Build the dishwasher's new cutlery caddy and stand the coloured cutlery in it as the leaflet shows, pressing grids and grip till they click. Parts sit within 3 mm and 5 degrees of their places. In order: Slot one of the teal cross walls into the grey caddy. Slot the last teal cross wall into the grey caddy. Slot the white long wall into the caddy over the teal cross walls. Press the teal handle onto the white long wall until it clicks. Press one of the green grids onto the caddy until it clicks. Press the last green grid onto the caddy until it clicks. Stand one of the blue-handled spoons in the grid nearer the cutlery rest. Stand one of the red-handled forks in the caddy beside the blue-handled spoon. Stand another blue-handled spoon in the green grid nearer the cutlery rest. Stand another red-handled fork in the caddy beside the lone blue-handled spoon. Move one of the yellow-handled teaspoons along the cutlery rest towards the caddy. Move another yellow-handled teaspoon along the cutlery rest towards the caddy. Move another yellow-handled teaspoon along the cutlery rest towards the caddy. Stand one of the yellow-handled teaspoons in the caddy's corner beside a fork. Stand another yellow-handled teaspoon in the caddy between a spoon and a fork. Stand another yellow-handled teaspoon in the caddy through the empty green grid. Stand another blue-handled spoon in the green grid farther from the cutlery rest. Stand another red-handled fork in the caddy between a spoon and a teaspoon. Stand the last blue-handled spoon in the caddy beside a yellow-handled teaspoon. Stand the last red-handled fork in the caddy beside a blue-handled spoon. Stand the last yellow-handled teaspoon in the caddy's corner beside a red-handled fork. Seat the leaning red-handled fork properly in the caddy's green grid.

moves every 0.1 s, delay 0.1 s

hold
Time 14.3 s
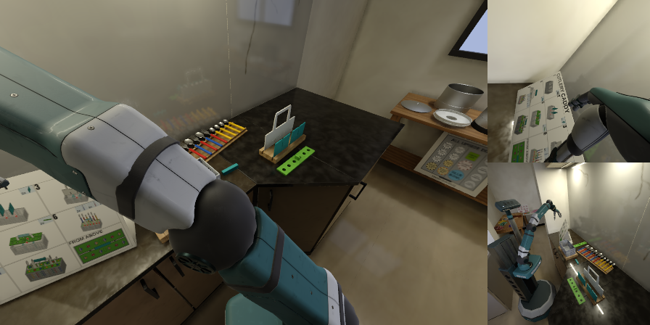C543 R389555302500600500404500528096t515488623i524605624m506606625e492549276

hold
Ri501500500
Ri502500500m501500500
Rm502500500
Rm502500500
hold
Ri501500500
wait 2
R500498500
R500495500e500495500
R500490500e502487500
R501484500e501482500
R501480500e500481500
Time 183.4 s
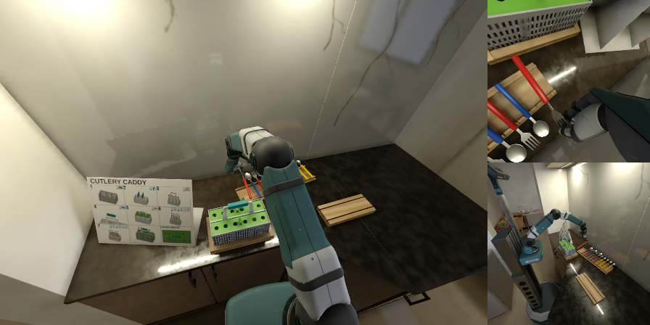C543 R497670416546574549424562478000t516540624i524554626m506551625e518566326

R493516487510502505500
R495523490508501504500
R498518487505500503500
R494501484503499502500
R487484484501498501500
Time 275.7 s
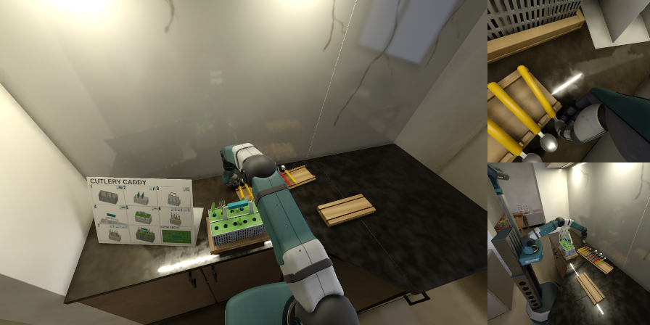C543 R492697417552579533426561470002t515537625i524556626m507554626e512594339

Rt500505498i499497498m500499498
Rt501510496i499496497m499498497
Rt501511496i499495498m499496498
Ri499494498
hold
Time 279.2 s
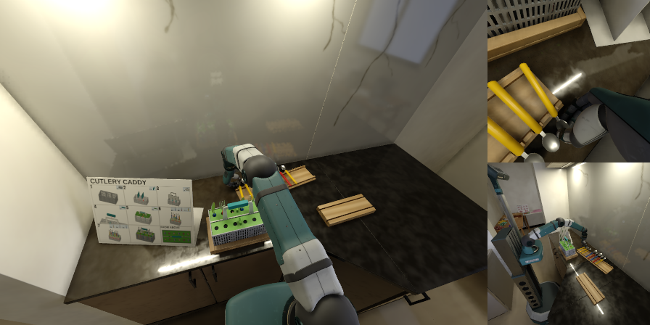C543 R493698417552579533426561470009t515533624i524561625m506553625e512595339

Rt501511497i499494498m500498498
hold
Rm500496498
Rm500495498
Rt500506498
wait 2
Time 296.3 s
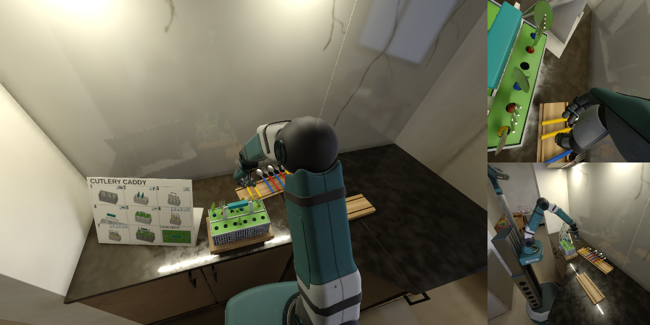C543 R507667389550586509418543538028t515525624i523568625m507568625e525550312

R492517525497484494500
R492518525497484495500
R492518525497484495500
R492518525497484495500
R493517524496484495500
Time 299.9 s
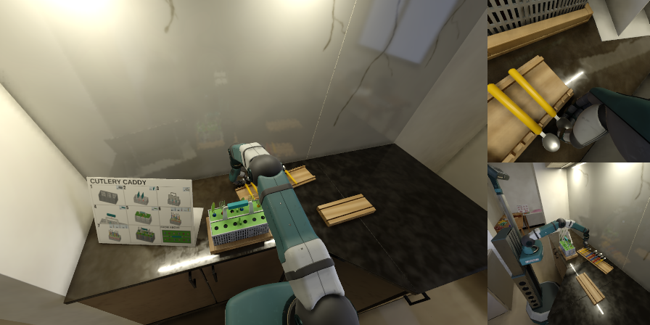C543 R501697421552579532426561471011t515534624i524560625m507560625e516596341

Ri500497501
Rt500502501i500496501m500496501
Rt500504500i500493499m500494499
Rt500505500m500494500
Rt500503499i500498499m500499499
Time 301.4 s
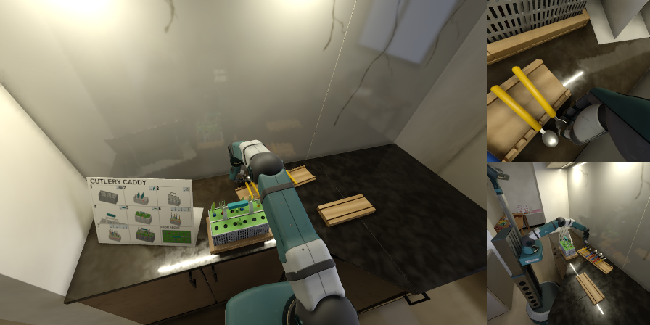C543 R501691420552579533426561471001t515538624i524555626m506553625e516591340

R500486500
R500495500
hold
hold
R499491496502499501500
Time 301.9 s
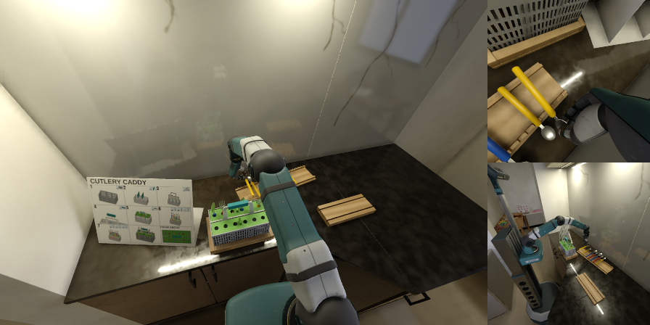C544 R501687420552579532426561471001t515538624i524555626m506553625e517589339

R497484490504498501500
R493491481507495502500
R489503474510492503500
R487506473511492503500
R487504475510492503500
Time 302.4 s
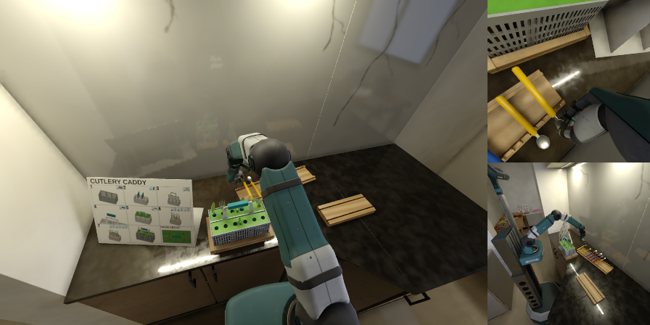C543 R496685411545575549427562473001t515538624i524554626m506553625e516573330

R491502476508494502500
R495499477505496502500
R492492480502496501500
R487484484
R484476486499500501500
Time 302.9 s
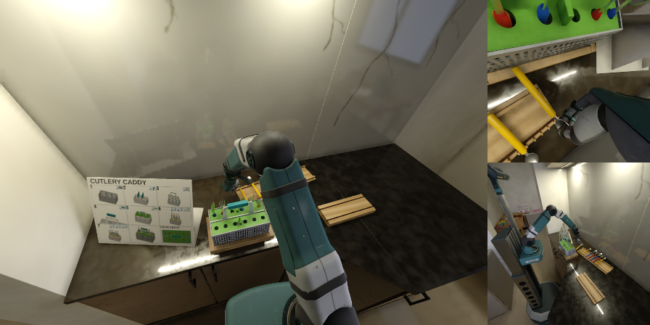C543 R491682400538571559427563472001t515538624i524554626m506553625e514563322

R484468487498504502500
R486464485498507503500
R488464483498508504500
R491466481497509504500
R492467478497510504500t500510497i498493498m500497499
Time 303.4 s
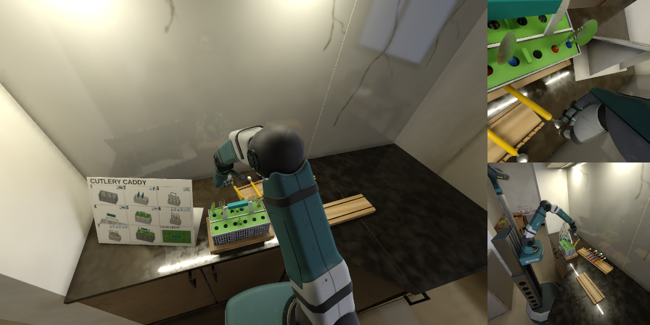C543 R483663391541575552421558479000t516538624i524555626m506553625e515552310

R494469476497510504500
R496470475498510504500
R498469485502509506500
R499469496507507508500
R501479497510506509500
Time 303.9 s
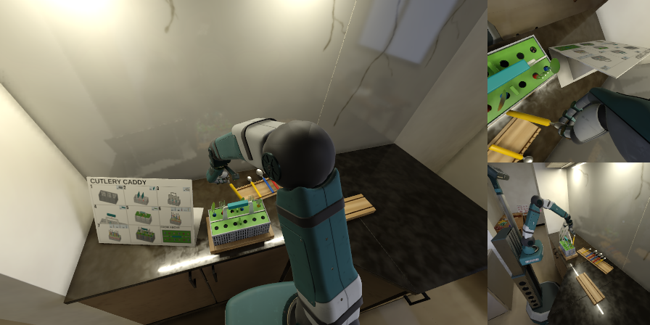C543 R481646381541578548413549495000t515539624i524554626m506553625e521542296

R502489494512507511500
R503487492512507512500
R504482492512507512500
R504482493512506513500
R503485495512506513500
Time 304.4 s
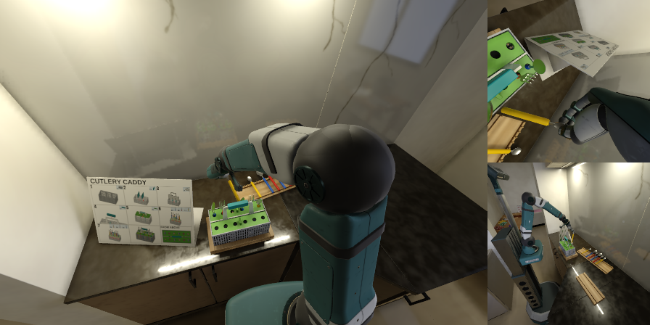C543 R483636378529572562404524518000t515539624i524554626m506553625e528536283

R502488496510505511500
R503491495508504510500
R503497492506502507500
R503503490503501504500
R502503493
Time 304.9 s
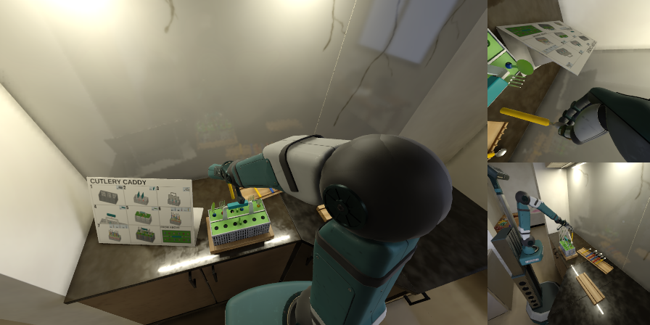C543 R484634374523569569403508525000t515539624i524554626m506553625e532534277

hold
hold
hold
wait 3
R500502490500499500500
R500504479500497500500
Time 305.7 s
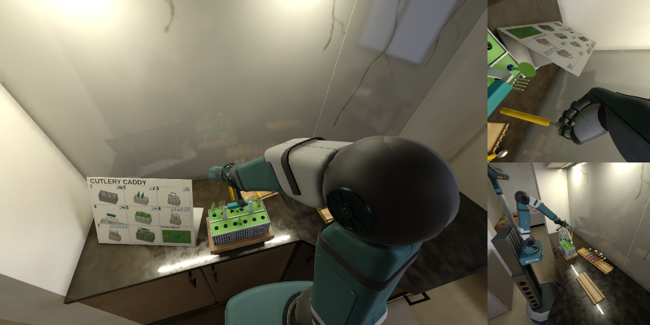C544 R484635372523569569403508524000t515539624i524554626m506553625e533534275

R499504475501496500500
R499505477500497500500
R499506483500498500500
R498505489500498500500
R499503494
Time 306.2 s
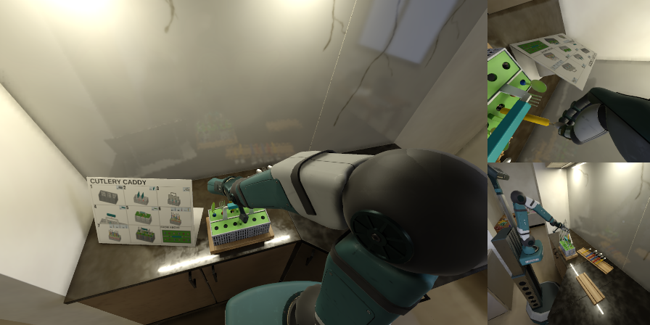C543 R483638361519568571402508519000t515539624i524554626m506553625e535533271

hold
hold
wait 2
R499502501
R498504502
R498505503
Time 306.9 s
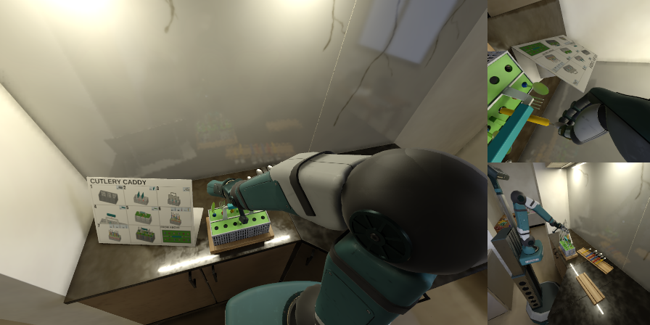C543 R482639362519568570402508519000t515539624i524554626m506553625e534533271

R499505503
R500505502
R501505501
hold
hold
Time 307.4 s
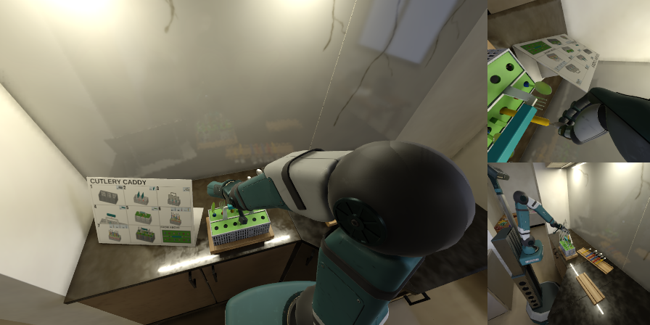C544 R483641362519568570402508519000t515539624i524554626m506553625e532534274

hold
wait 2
R500501499496503501500
R501502498492505503500
R502503498490507503500
R502504499489508503500
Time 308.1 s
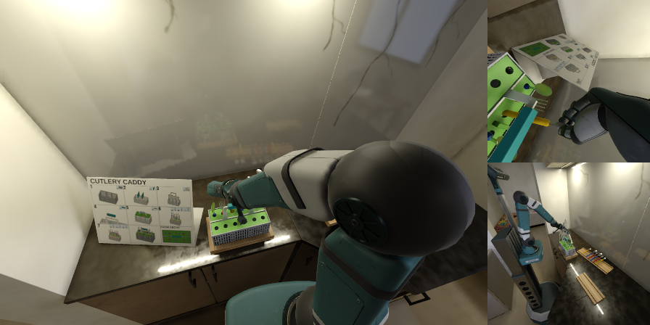C543 R483642362521574564403507523000t515539624i524554626m506553625e533534274

R501504499489508503500
R501504499490508503500
R501504499490509503500
R502504499490509503500
R501504500490509502500
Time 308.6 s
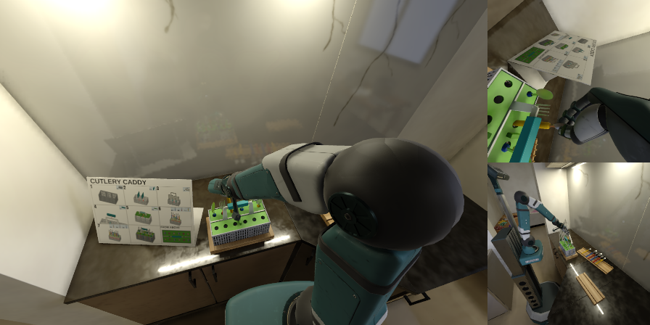C543 R484645360525586544408507538000t515539624i524554626m506553625e532534276

R501504500490509502500
R501504500490510502500
R502505499490510502500
R502505500491510502500
R501504501491510502500
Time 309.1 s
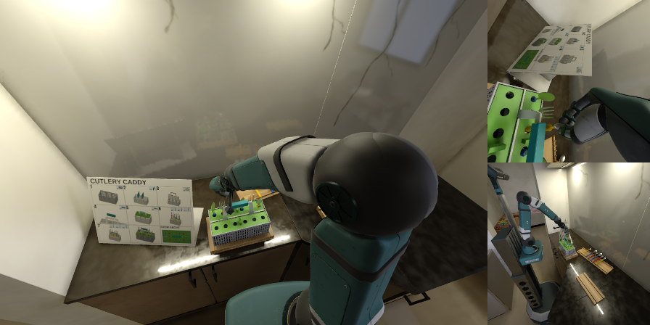C543 R485648359527594522416512552000t515539624i524554626m506553625e530535280

R501504501491510501500
R501505500491510501500
R501505501491511501500
R501505501492511501500t500509497i498493497m500498499
R502505501492511501500
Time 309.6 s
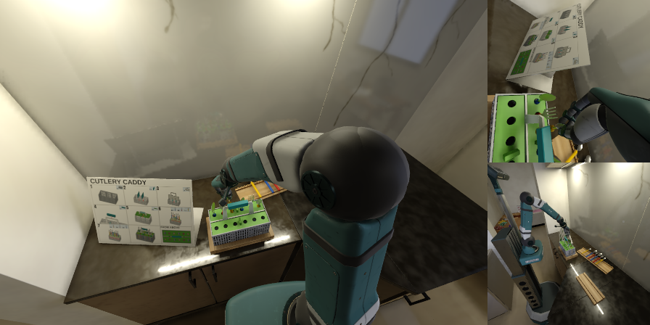C543 R485650359527596501427520565000t515539624i524554626m506552625e527536285

R502505501492511500500
R501505501492511500500
R501505502492511500500
R501506501492511500500
R501505501492511500500
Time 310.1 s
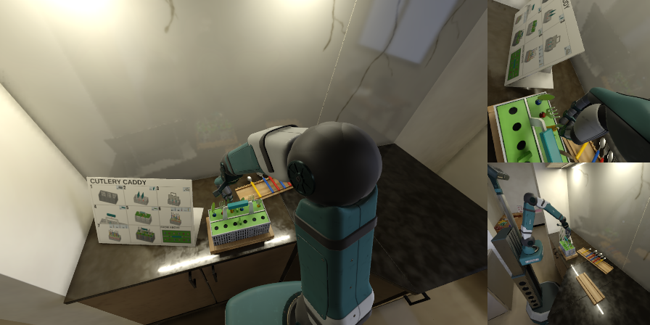C543 R486653359524595480442530575000t515538624i523553625m506553625e525539290

R502505500492511499500
R502507500493511499500
R502511500494510499500
R503515499495507499500
R502516498
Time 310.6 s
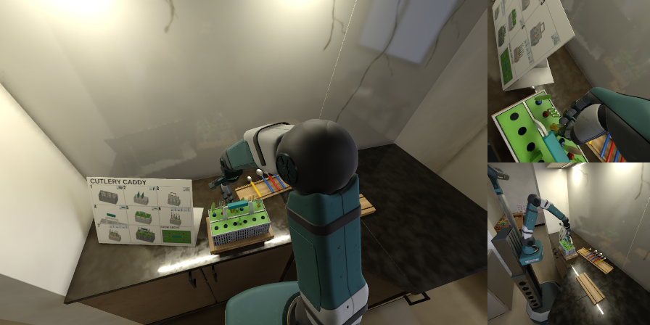C544 R487658359519591464458541581001t514538624i523553625m506554625e523542296

R502515496499501500500
R502509496
R501503498500500500500
hold
hold
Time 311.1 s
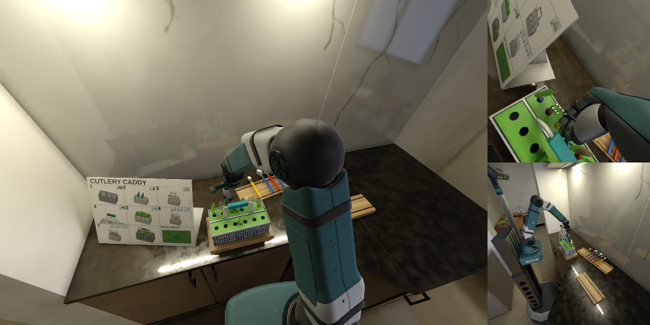C544 R488663358519591462460542581002t514538624i523554625m506555626e522543298

hold
R501501499
R501503499
R500504498
R500503498
hold
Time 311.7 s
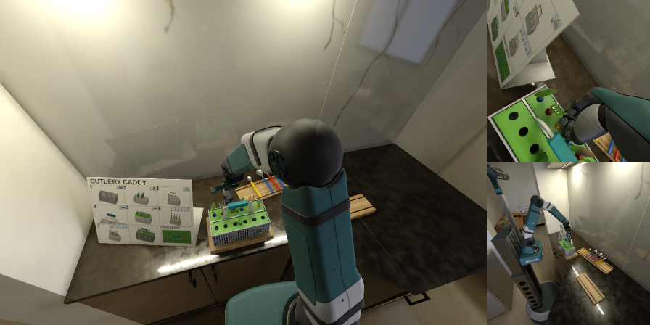C544 R488664358519591462460542581002t514538624i523554625m506555626e522543299

hold
Rt502508498i500496499
Rt501503499i500498499m500499499
Rt500499500i500501500m500501500
Rt499497500i500503500m500503500
Rt500496500i500504500m500505500
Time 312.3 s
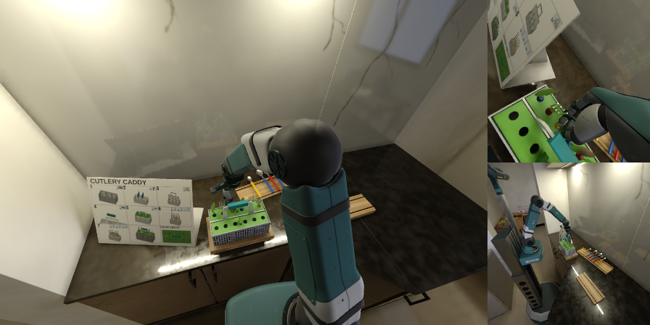C543 R488664358519591462460542581004t514536625i524555626m506556625e522543299

hold
Ri499504500m500503500
Ri500503500
R501498500t501500500i500502500
R503486502500501500500
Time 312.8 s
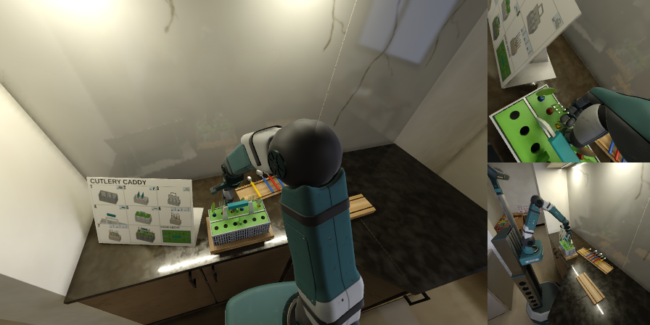C543 R488664358519591462459542581012t514533624i523560626m506561625e522543299

R505474504t501495500i500506500m500505500
R501469506500496499500t500492500i500508500m500508500
R493469508501489498500t500493500
R486475509501484497500
R481480508501482497500
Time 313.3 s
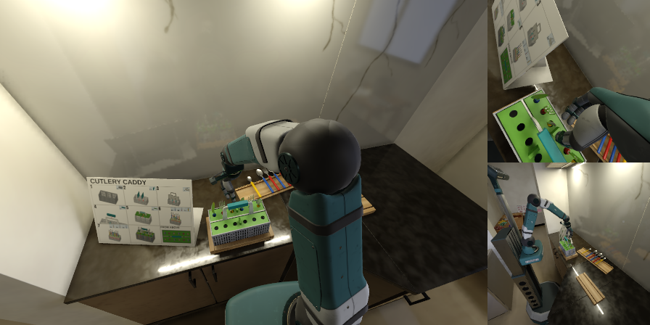C543 R487650361524591465452542577026t515526624i523568626m506568625e524540294

R477479506501482497500
R475476504501482497500
R474475504501482497500
R473476504501482498500
R474478505501482498500
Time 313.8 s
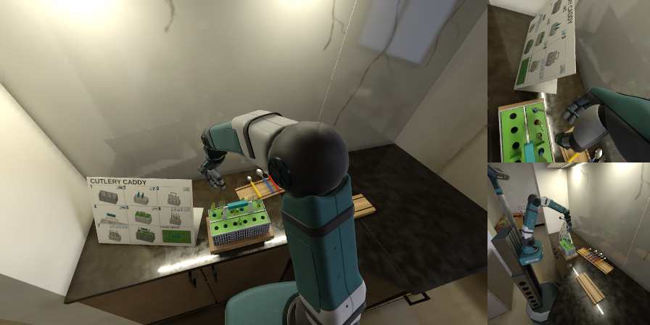C543 R475637365539589478430544557028t515526624i523568626m506569626e519542294

R476480505501483498500
R478482504501485498500
R483485503501489499500
R490492502500494499500
R497497501500498500500
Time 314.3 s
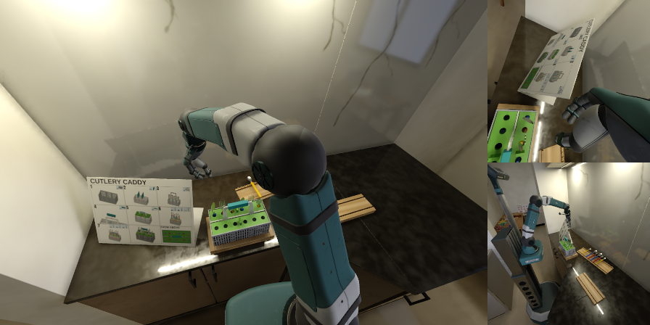C543 R464627368546588492419546537028t515526624i523568626m506569626e515544296

hold
hold
B499500499
B494500490
B483500474
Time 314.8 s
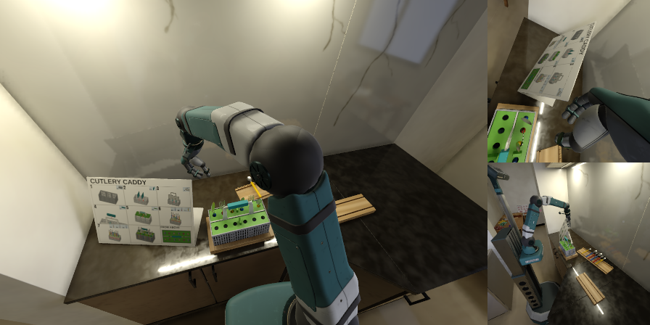C544 R463627368547588492419546536028t515526624i523568626m506569626e515544296

R502499499 B472501458
B464502445
B459502438
B459502438
R500500499 B463502443
